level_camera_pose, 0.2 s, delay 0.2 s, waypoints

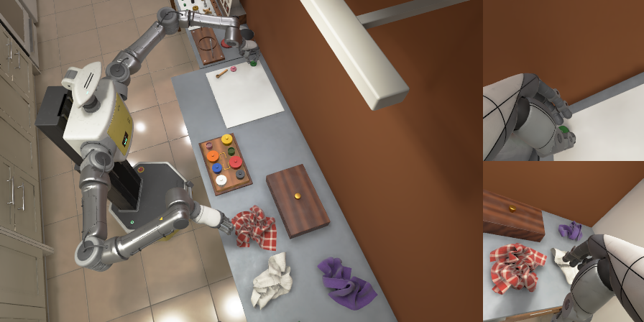R -144 1249 377, 0 100 0, 96 0 -27, 104, tips 9 -10 133, 25 112 135, 7 113 135, -11 113 131. L 14 1404 1374, 0 100 -1, -86 -1 -51, 21, tips 16 -32 134, 26 -70 135, 6 -69 135, -11 -44 71. Base. Camera 2366, -3 89 46, 100 3 0
R464812344500600500596500473104t500500500i500500500m500500500r500500500 L503851593500600499414499449021t500500500i500500500m500500500r500500500 B500500500

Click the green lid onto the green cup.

R464812344500600500597500474104 L505857611500600500417500444022i500500499
